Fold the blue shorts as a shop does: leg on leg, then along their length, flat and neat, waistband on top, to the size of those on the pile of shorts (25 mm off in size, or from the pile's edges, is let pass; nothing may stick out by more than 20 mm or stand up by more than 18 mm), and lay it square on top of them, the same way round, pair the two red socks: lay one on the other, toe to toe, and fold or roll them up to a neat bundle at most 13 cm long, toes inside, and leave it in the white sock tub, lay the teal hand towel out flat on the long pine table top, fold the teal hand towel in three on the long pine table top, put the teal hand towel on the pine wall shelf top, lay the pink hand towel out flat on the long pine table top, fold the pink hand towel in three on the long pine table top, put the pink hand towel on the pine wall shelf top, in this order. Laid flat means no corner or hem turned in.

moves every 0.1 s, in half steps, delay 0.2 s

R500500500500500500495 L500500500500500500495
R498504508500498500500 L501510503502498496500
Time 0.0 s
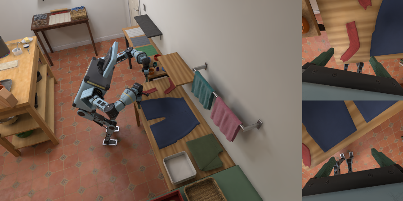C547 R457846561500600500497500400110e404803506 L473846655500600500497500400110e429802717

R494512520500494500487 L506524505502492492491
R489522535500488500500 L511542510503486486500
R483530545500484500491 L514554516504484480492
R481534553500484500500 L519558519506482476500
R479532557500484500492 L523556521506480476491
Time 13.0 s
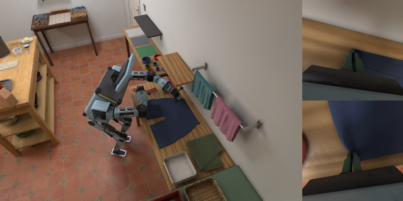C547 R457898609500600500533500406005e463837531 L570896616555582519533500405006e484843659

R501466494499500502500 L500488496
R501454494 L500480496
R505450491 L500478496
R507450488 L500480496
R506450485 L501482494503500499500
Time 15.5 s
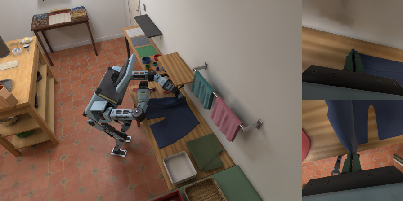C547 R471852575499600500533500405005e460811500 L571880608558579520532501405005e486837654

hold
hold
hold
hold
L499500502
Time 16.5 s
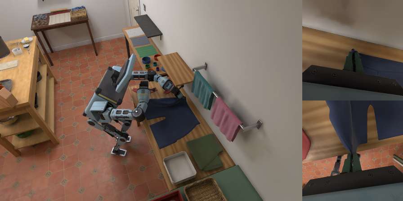C547 R471852575499600500532500405005e460811500 L571880609558579520532501405005e486837654

hold
B501497500
B504492500
B508486500
L502502496 B511481500
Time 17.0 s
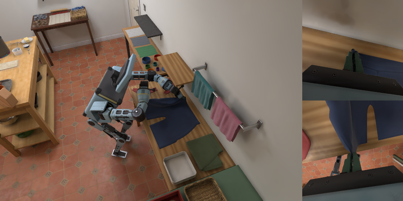C547 R471852574500600500533500405005e460811499 L571880608558579520532500405005e487837653

B513476500
B515473501
B516470501
B518467500
B519465500
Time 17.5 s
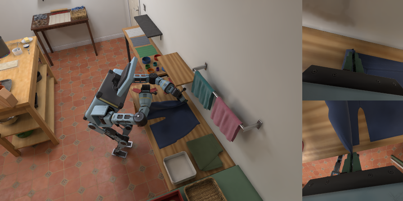C547 R477852558499600500533500405005e465811484 L577880591558579520532501405005e491837638

B520464500
B520463500
B520464501
B519466501
B518468500
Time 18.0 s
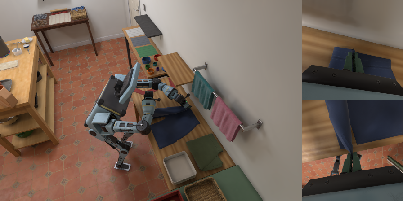C547 R483852538499600500533500406005e472811463 L583880572558579520533501405005e498837617

B516470500
B514473500
B512477500
B510482500
B507487501
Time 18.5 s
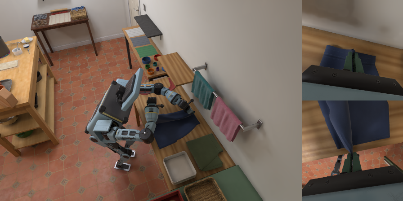C547 R489852520499600500533500406005e478811446 L589880554557579520533501405005e504837600

B504492500
hold
hold
hold
hold
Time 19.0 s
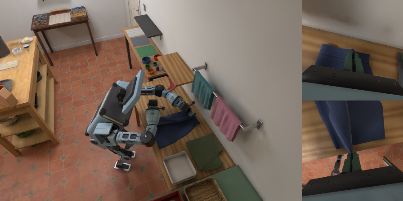C547 R490852518499600500533500406005e479811442 L590880551558579520533501405005e505837596

hold
hold
hold
hold
hold
R496500503 L496500503 B501500500
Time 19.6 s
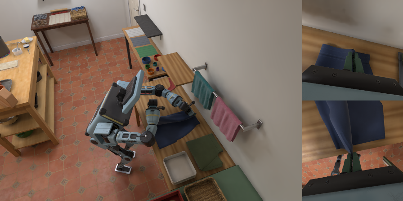C547 R490852518499600500533500406005e479811442 L590880551557579520533501405005e505837596

R493500505 L495500506 B503498500
R491500509 L493500510 B505497500
R490500511 L488500510 B507496500
R486500513 L485500512 B509495500
R483500516 L483500516 B510494500
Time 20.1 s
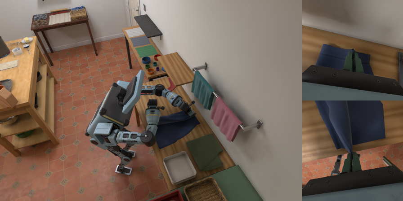C547 R490852518500600500533500406005e481811442 L590880551558579520533501405005e506837598

R481500515 L482500518 B511493500
R479500518 L479502518 B512492500
R478500520 L479502518 B513492500
R478500520 L479502518 B513492500
R476498519 L478500520 B513492500
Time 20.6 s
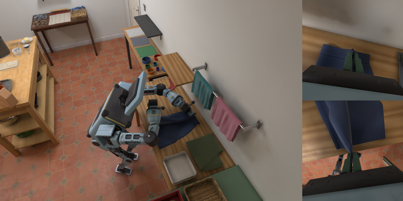C547 R490852518500600500533500406005e488810442 L590880551558579520532501405005e510838601

R477498517 L478500520 B513492500
R480500517 L479498518 B512493500
R482500518 L483500516 B511493500
R483500516 L483500516 B510494500
R485500512 L485500512 B508495500
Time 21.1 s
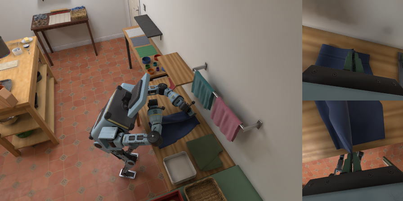C547 R490852517499600500533500406005e494809441 L590880551558579520533501405005e513839603

R488500510 L488500510e494494515 B506496500
R492498507 L492500507 B505497500
R494498503
hold
R499500502
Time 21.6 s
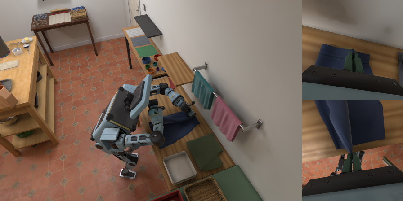C547 R490852517499600500533500405005e497808441 L590880551557579520533501405005e515838604

hold
hold
hold
L500500500
hold
hold
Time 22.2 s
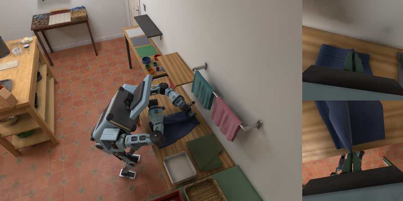C547 R490852517499600500533500406005e497809441 L590880551557579520533501405005e515838604

R504504488504500502500 L500500500502500501500
R508508477506500501500 L501500498505500503500
R511512465510500503500 L503502495509500505500
R514516460512500504500 L503502495509500505500
R515518458513500505500 L503502495509500505500
R514520460513500505500 L502502496512500504500
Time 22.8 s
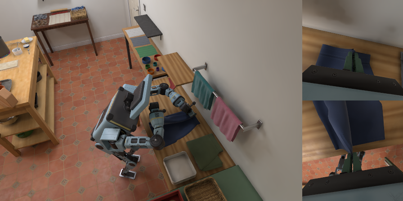C547 R492855511497600506533507406005e496813431 L590881550555580524532507406005e516838601

R513522462512500504500 L503504495512500504500
R513522462512500504500 L503506495511500506500
R512524464513500505500 L503506495511500506500
R511526465513500505500 L503506495511498506500
R511526467513500505500 L504506493509498505500
